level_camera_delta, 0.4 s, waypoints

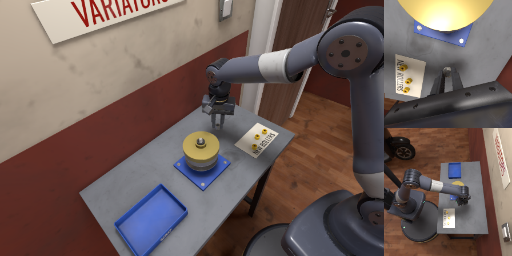R 65 548 558, 0 100 0, -98 0 21, 18. Camera 631, -4 71 70, 100 6 0

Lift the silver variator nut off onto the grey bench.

R505563509500514500482
